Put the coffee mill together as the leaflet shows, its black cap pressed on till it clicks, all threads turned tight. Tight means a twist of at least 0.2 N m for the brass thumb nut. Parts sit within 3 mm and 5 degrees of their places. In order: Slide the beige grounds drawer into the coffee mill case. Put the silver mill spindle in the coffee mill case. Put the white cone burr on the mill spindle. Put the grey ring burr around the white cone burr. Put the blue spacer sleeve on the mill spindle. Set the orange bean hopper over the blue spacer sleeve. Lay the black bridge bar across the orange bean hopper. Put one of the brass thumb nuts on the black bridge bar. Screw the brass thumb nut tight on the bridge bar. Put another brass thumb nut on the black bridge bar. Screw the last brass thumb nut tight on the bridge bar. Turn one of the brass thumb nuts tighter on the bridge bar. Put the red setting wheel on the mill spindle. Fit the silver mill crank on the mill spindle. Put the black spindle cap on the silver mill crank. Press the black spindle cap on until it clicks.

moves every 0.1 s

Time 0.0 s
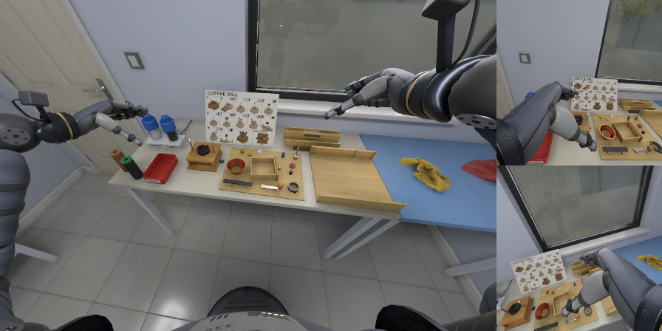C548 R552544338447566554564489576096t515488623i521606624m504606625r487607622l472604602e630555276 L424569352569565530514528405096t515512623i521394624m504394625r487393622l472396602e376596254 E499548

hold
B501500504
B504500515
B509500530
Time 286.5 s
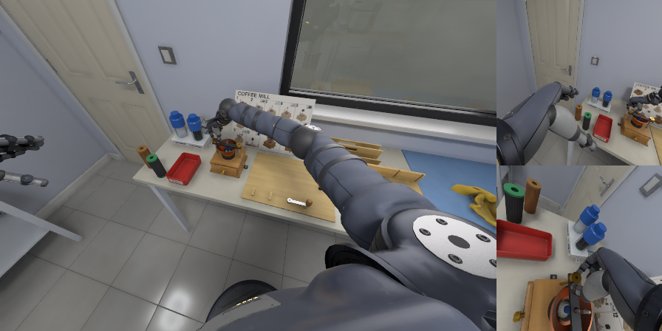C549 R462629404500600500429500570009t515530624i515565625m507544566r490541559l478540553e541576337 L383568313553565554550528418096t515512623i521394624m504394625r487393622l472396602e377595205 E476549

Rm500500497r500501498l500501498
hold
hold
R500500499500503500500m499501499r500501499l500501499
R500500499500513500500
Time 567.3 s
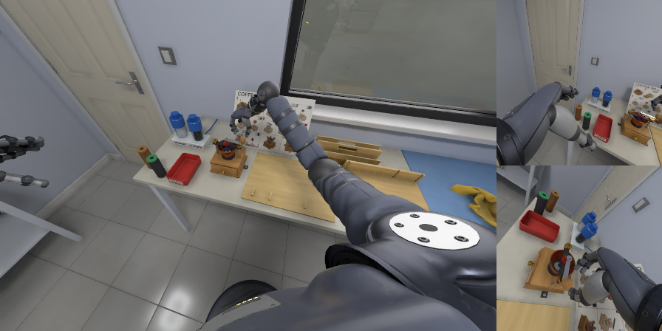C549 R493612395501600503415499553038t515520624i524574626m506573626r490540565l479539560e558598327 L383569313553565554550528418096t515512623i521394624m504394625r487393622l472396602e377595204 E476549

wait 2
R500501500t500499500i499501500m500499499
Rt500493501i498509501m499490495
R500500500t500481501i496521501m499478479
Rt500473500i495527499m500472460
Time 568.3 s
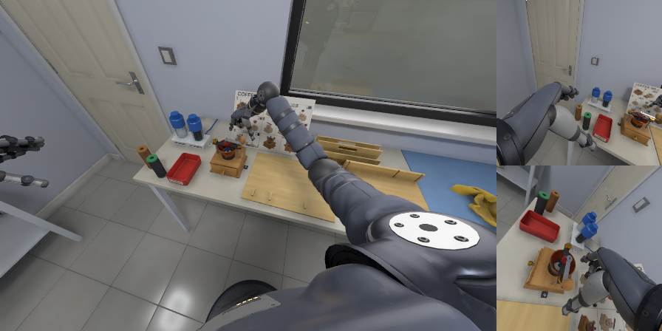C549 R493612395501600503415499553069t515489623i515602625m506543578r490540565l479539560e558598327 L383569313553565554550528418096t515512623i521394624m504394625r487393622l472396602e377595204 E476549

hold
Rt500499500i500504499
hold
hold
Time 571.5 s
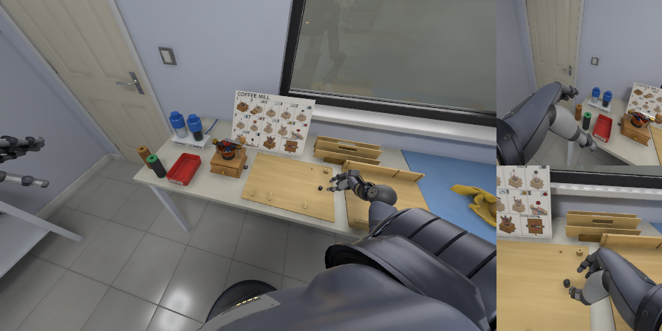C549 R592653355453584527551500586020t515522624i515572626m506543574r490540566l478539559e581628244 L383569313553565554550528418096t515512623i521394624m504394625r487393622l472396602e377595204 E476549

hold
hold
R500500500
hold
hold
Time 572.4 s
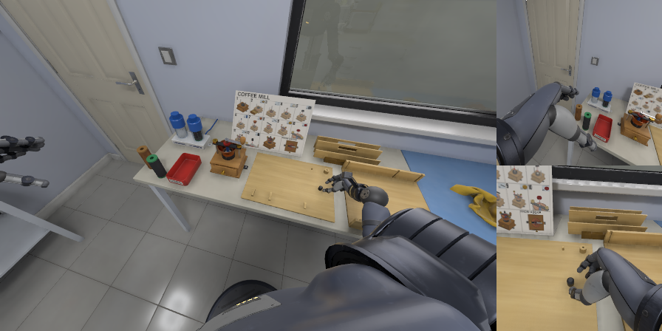C549 R589658356453584527550500586020t515522624i515572626m506543574r490540566l478539559e579629245 L383569313553565554550528418096t515512623i521394624m504394625r487393622l472396602e377595204 E476549

R493512504t500505499i500495499m500500499e499501500
R494511503t500503500i500497500m500501500
R496508502t500505499i500495499m500500499r500500499
R497505502t500498500i500501500m500500501r499500500
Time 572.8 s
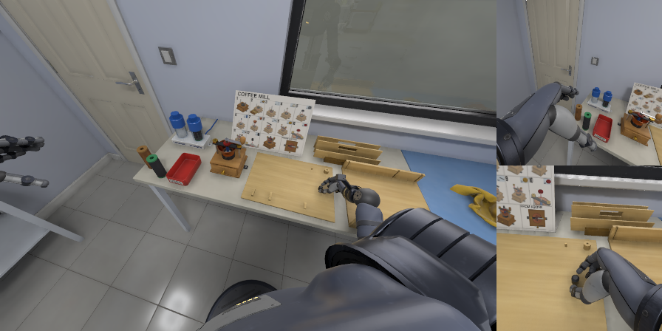C549 R587662358453584527550500586014t515526624i515568625m506544574r490540566l478539559e578629246 L383569313553565554550528418096t515512623i521394624m504394625r487393622l472396602e377595204 E476549

Rt500499500i500501500
hold
Rt500502500i500497500
Rt500504500i500496500
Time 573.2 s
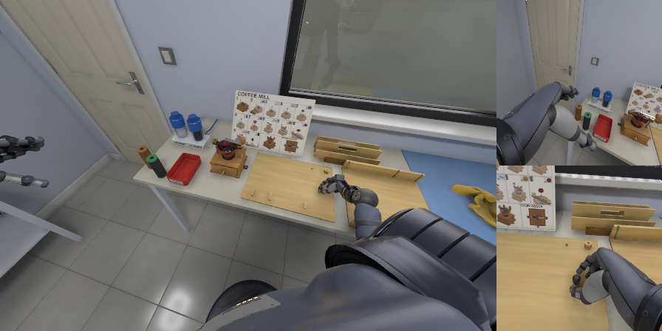C549 R586663358453584527550500586014t515526624i515567625m506543575r490540566l478539560e577630246 L383569313553565554550528418096t515512623i521394624m504394625r487393622l472396602e377595204 E476549

R500500500i500496500
Rt500503500i500496500
Rt500503500i500496500
Ri500496500
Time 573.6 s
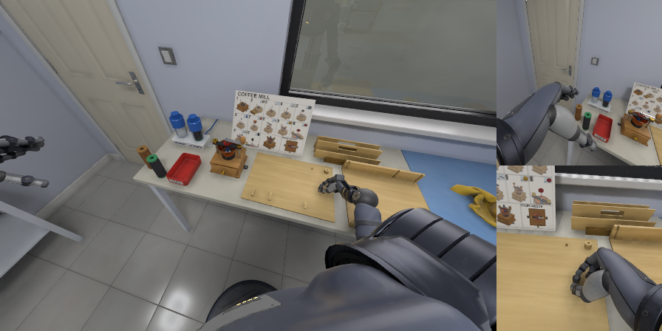C549 R586663358453584527550500586007t515530624i515562625m506543575r490540566l478539560e577630246 L383569313553565554550528418096t515512623i521394624m504394625r487393622l472396602e377595204 E476549

Rt500503500i500495500
Rt500503500i501495500
Rt500501500i500497499
Rt501507498i501493497m500500498r500500498l501500498
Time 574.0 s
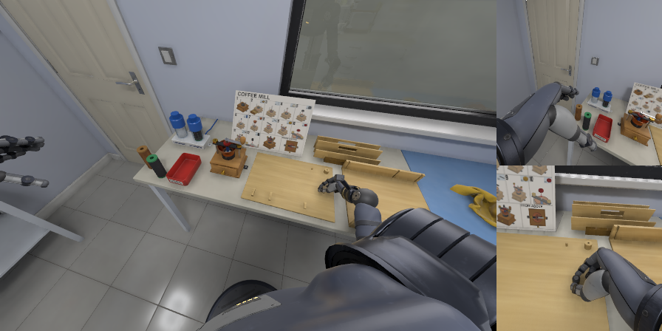C549 R586663358453584527550500586006t515531624i516560626m506543575r490540566l478539560e577630246 L383569313553565554550528418096t515512623i521394624m504394625r487393622l472396602e377595204 E476549

Rt501513496i502488495m500500497r501500497
Rt501514496l501500497
Rt501514496i502488496m500500497r500500497
Rm500500497r500500497l501500497
Rm500500497
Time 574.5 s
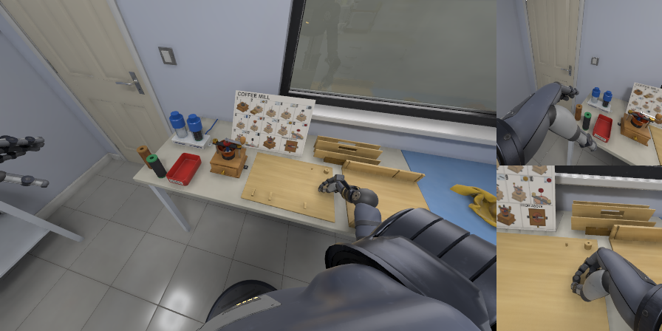C549 R586663358453584527550500586004t515532624i516559625m507544570r490540562l479539556e577630246 L383569313553565554550528418096t515512623i521394624m504394625r487393622l472396602e377595204 E476549

Rm500500497r500500497l500500498
Rm500500497l500500498
hold
Rm500500497r500501498l500501498
R500498500
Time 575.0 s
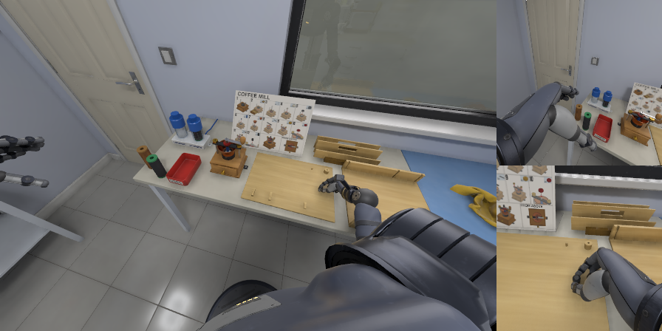C549 R586663358453584527550500586004t515533624i516559625m507544566r490540558l479540553e577630246 L383569313553565554550528418096t515512623i521394624m504394625r487393622l472396602e377595204 E476549

R500489500
R497479501t502513496m500501498r499501499l500501499
R487472505500497500500
R476470510500495500500
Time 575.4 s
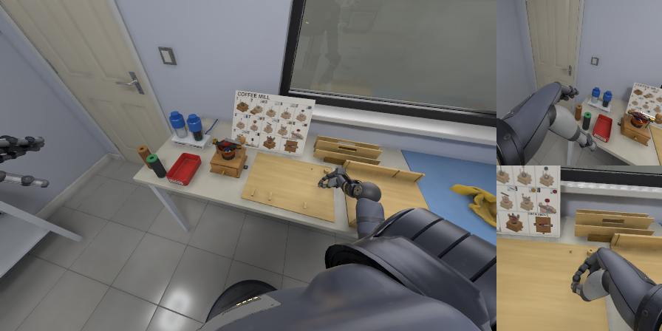C549 R582653360453584526548500588004t515533624i516559625m507545564r490541557l478541552e578629247 L383569313553565554550528418096t515512623i521394624m504394625r487393622l472396602e377595204 E476549

R467470513500493500500m500500499r500501499l500501499
R462470515500492501500
R460470516500491501500
R460470516500491500500r500502499
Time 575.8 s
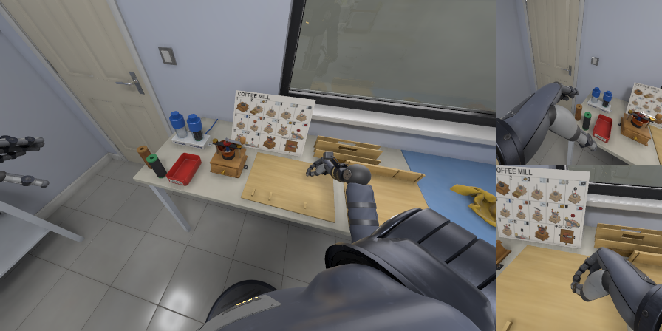C549 R566640366449584520537500593004t515533624i516559625m507545563r490542556l478542551e579630257 L383569313553565554550528418096t515512623i521394624m504394625r487393622l472396602e377595204 E476549

R461470516500491500500
R461470516500492500500
R461471516500492500500
R460471516500491500500
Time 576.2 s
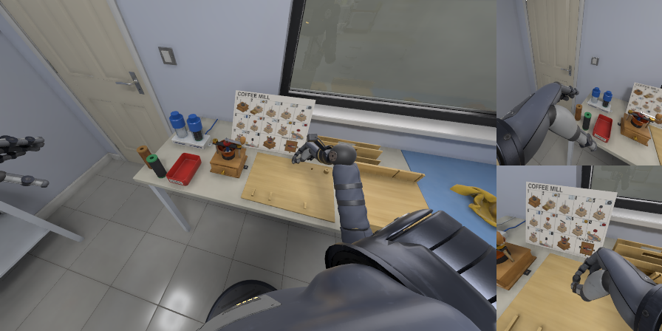C549 R548628373448584514525500597004t515533624i516559625m507545563r490543556l478542551e578629272 L383569313553565554550528418096t515512623i521394624m504394625r487393622l472396602e377595204 E476549

R460470516500491501500
R461470516500491501500
R461470516500492500500
R460471516500492500500
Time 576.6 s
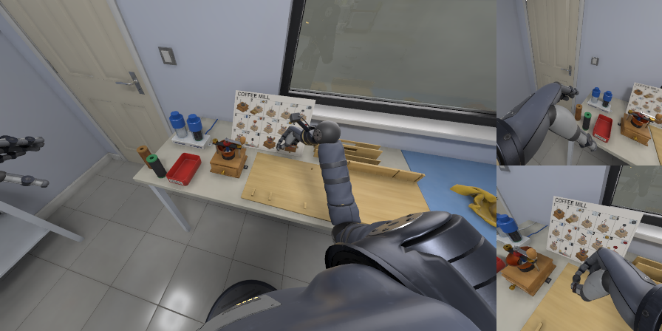C549 R533616379446584507514500599004t515533624i516559625m507545563r490543556l478542551e574625290 L383569313553565554550528418096t515512623i521394624m504394625r487393622l472396602e377595204 E476549

R459472516500491500500
R459474517500491500500
R457480518500491501500
R454486518500490501500
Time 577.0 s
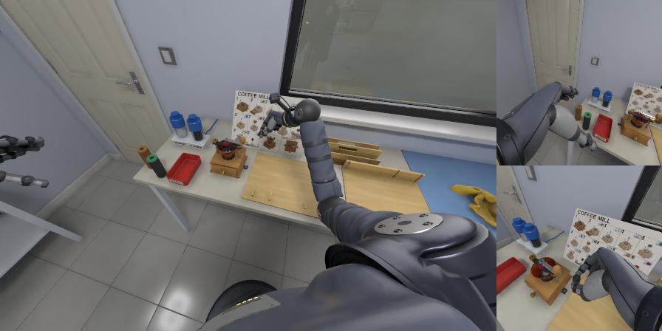C549 R512605387446584498498501600004t515533624i516559625m507545563r490543556l478542551e565618306 L383569313553565554550528418096t515512623i521394624m504394625r487393622l472396602e377595204 E476549

R452494518501491500500
R452502519501491500500
R453510518500491501500
R455516518500492501500
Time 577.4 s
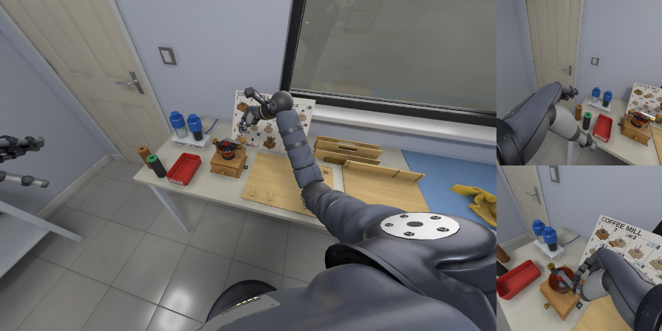C549 R491606395446584490484501599004t515533624i516559625m507545563r490543556l478542551e553612316 L383569313553565554550528418096t515512623i521394624m504394625r487393622l472396602e377595204 E476549

R456520517501492500500
R459521516501492500500
R472519511
R488516505500499501500
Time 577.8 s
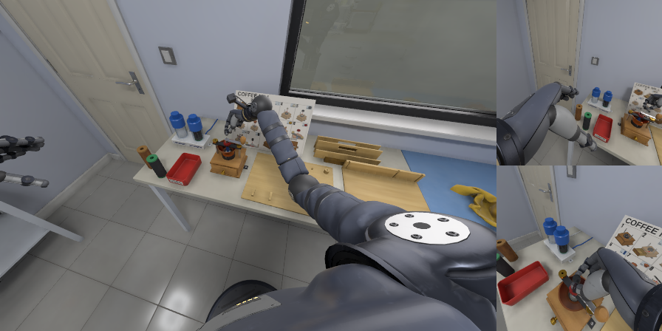C549 R476614400448584486475501597004t515533624i516559625m507545563r490543556l478542551e544608319 L383569313553565554550528418096t515512623i521394624m504394625r487393622l472396602e377595204 E476549

R497511501
R500506500501500500500
R500503500
R500501500500500500500
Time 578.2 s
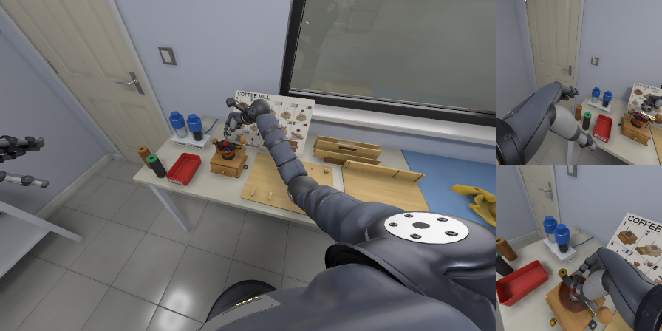C549 R476617400448584486475500597004t515533624i516559625m507545563r490543556l478542551e543609319 L383569313553565554550528418096t515512623i521394624m504394625r487393622l472396602e377595204 E476549

hold
hold
hold
hold
hold
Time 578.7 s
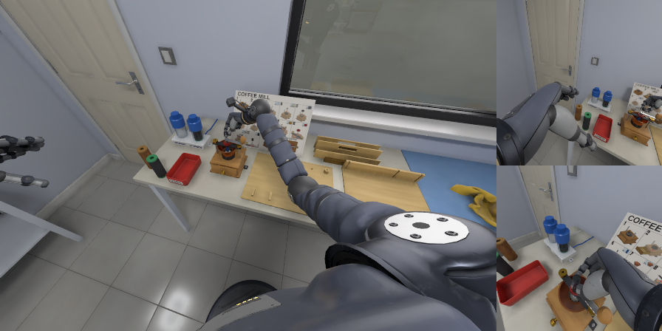C549 R476617400447584486475500597004t515533624i516559625m507545563r490543556l478542551e543609319 L383569313553565554550528418096t515512623i521394624m504394625r487393622l472396602e377595204 E476549

R501503499
R502505499
R501507499
R501508499
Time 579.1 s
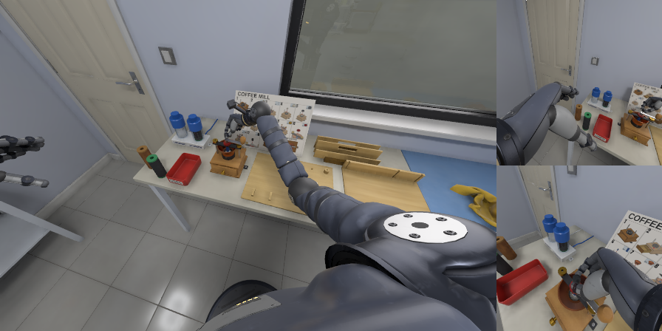C549 R476619400447584486475500597004t515533624i516559625m507545563r490543556l478542551e543609318 L383569313553565554550528418096t515512623i521394624m504394625r487393622l472396602e377595204 E476549

R500508499
R500505500
hold
Rt503513496i502488496
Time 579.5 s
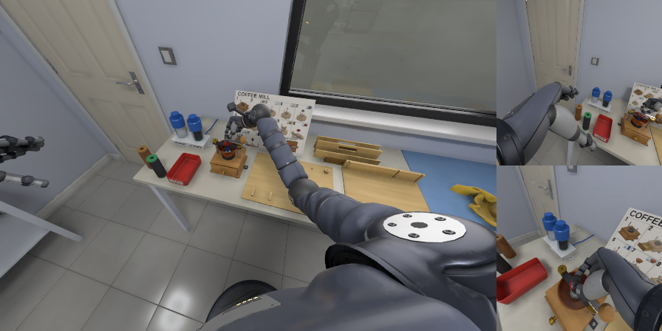C549 R476621400448584486475500597004t515533624i516559625m507545563r490543556l478542551e543610317 L383569313553565554550528418096t515512623i521394624m504394625r487393622l472396602e377595204 E476549

hold
hold
Rt501507498i501494498
Rt499500500i500499500
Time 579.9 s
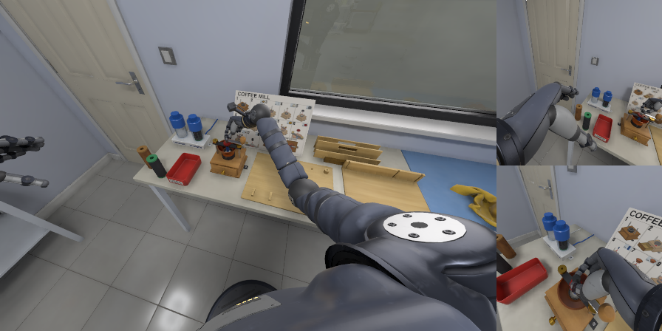C549 R476621400448584486475500597005t516533624i516560625m507545563r490543556l478542551e543610317 L383569313553565554550528418096t515512623i521394624m504394625r487393622l472396602e377595204 E476549

Rt499498500i500501500
Rt499497500i500502500
Rt500496500i500504500
Rt500494500i500507500m500500502r500499502l500499501
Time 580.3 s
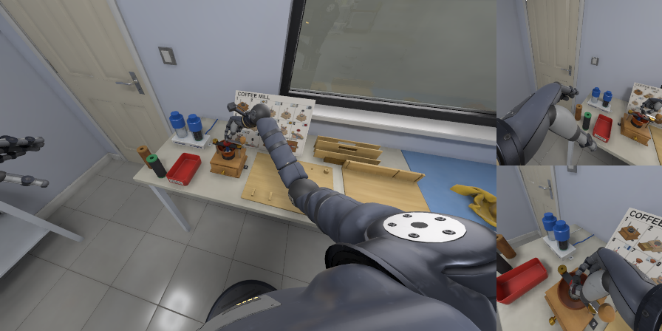C549 R476621400448584486475500597010t515529624i516563625m507545563r490543556l478542551e543610317 L383569313553565554550528418096t515512623i521394624m504394625r487393622l472396602e377595204 E476549

Ri499506500m500498504r500496504l501497503
Ri499505500m500498508r500499505l500499504
Rm500499507r500497505l500499503
Rm500500503r500500506l501499506
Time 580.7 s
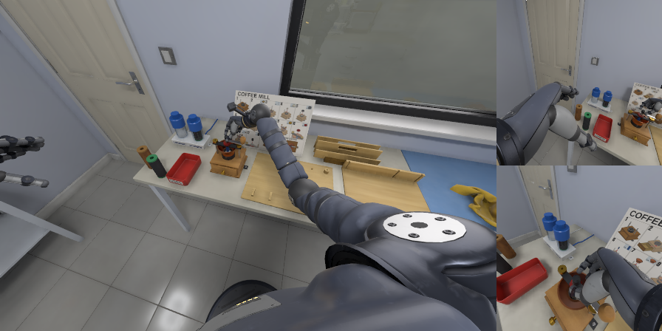C549 R476621400448584486475500597016t515525624i515569625m507543571r490540561l478540555e543610317 L383569313553565554550528418096t515512623i521394624m504394625r487393622l472396602e377595204 E476549

Rm500500502
Rm499500502
Rr500500502
Rm500500502
Rm500501502
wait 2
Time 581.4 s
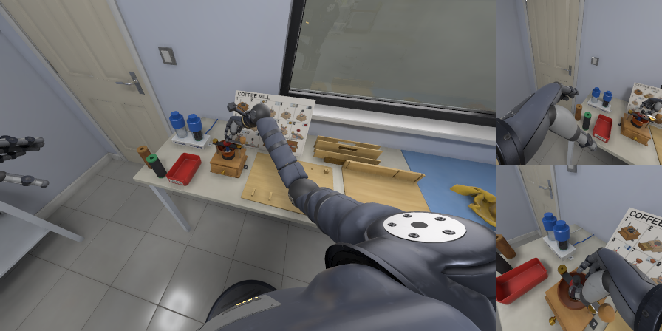C549 R476621400448584486475500597017t515524624i515570625m506543574r490540566l479539559e543610317 L383569313553565554550528418096t515512623i521394624m504394625r487393622l472396602e377595204 E476549

R500489500
R500479500
R501483500
hold
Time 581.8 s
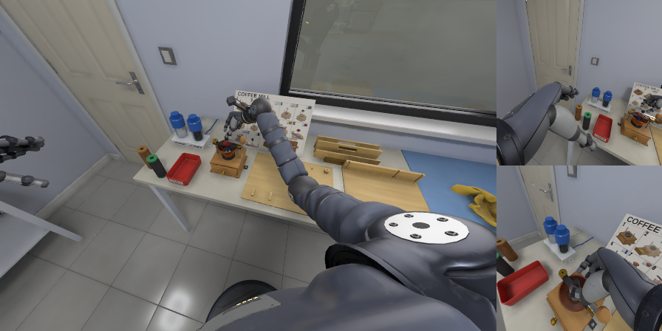C549 R476615400448584486475500597017t515524624i515570625m506543574r490540566l479539559e543608319 L383569313553565554550528418096t515512623i521394624m504394625r487393622l472396602e377595204 E476549

hold
hold
Rt504502501i500504500m500500501
Rt528515498i500521500m499500514r500499505l500500502
Rt547535485i503545492m498529546r498509534l499501515
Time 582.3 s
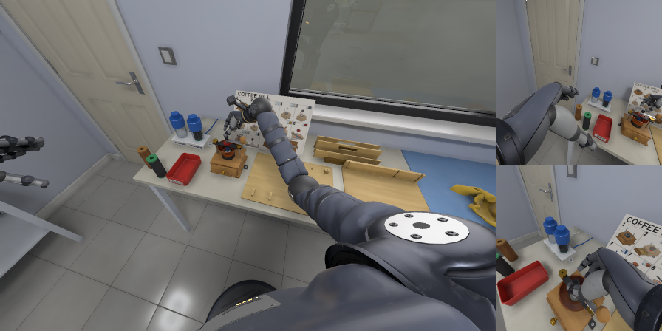C549 R476615400448584486475500597016t531531625i515582626m506542582r490539569l479538561e543608319 L383569313553565554550528418096t515512623i521394624m504394625r487393622l472396602e377595204 E476549

Rt547553468i507561478m496582544r493551554l492522540
Rt522560457i510549476m499602516r492596532l483563537
Rt495550460i509530478m500579487r494596498l480578513
Rt486530477i506512489r498559476l486563488
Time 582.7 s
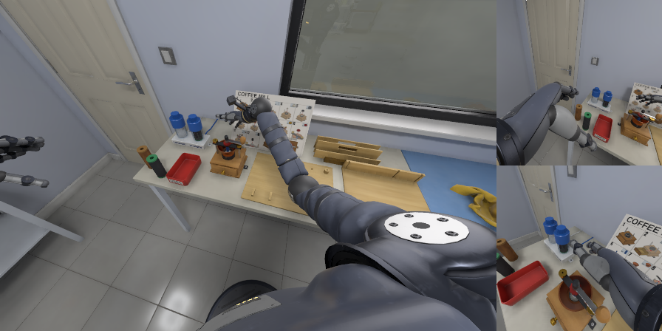C549 R476615400448584486475500597030t565597578i525640600m504644611r482635608l461605599e543608319 L383569313553565554550528418096t515512623i521394624m504394625r487393622l472396602e377595204 E476549

Rt492510492i501501499m501508494l495527485
Rt497494506i494478519m500480512r501496503
Rt494478513i490444530m499432515r502457521l502480512
Rt483465513i492419523m501403483r506411506l512439510
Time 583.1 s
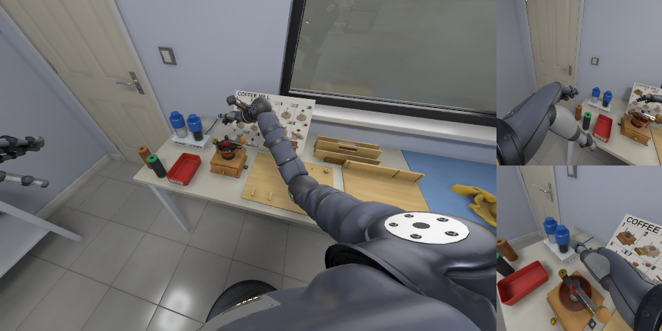C549 R476615400448584486475500597000t555590585i518607623m503603625r483618616l460609597e543608319 L383569313553565554550528418096t515512623i521394624m504394625r487393622l472396602e377595204 E476549

Rt471456503i497429508m502421456r507409467l518423482
Rt472462495m503462454r505441450l515442462
Rt479475493l509477464
R500500500t491490497i500495499m500499492l504497484
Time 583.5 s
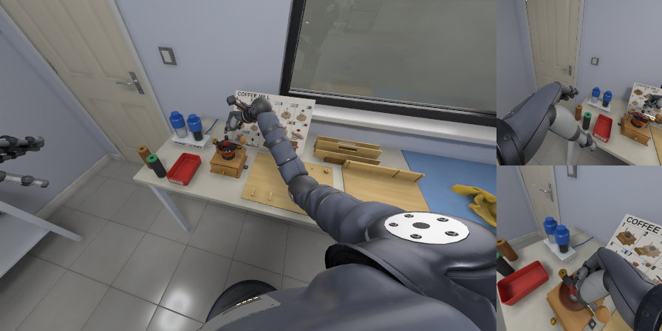C549 R476615400448584486475500597000t524548582i517551625m506544577r490540571l477538565e543608319 L383569313553565554550528418096t515512623i521394624m504394625r487393622l472396602e377595204 E476549

Rt496497497i500496499m500500497r500500494l501499494
R500500499504501499500t498497498r500500496l500500496
R500499498510502496500t498498499i500498500
R500499497514503493500l500501498
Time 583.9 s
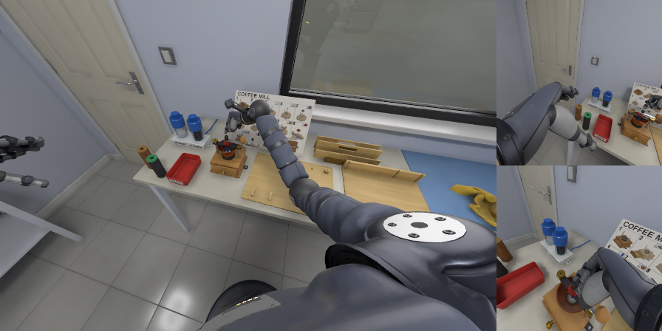C549 R477615400451587496477492597000t522545580i517548625m506544575r490540567l477538560e544610317 L383569313553565554550528418096t515512623i521394624m504394625r487393622l472396602e377595204 E476549

R499499497515504493500
R499499497516504493500
R499500497516504493500
R499503497512503495500
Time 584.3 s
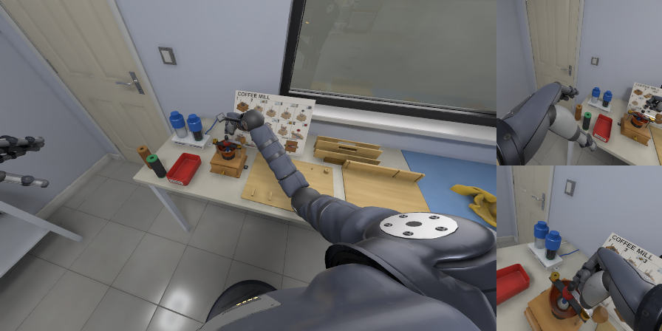C549 R477615400461590519481472594000t521544581i517547624m506544575r490540567l478539560e546615312 L383569313553565554550528418096t515512623i521394624m504394625r487393622l472396602e377595204 E476549

R500506498506501498500
R500507499
R500507500
R500507500
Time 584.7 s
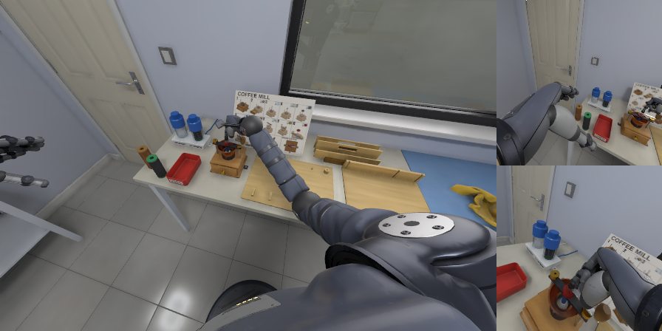C549 R476618399462590522481469593000t521544581i517547624m506544575r490540567l478539560e546617310 L383569313553565554550528418096t515512623i521394624m504394625r487393622l472396602e377595204 E476549

R501506500
R500507500
R500509501
R500511500499501499500
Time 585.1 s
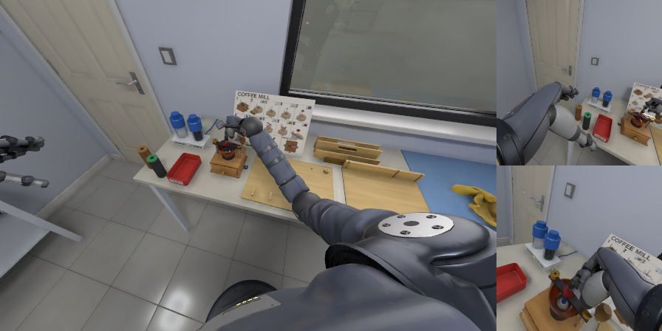C549 R476618400461589523481468593000t521544581i517548625m506544575r490540567l478539560e546617310 L383569313553565554550528418096t515512623i521394624m504394625r487393622l472396602e377595205 E476549

R500512500
R500513500
hold
hold
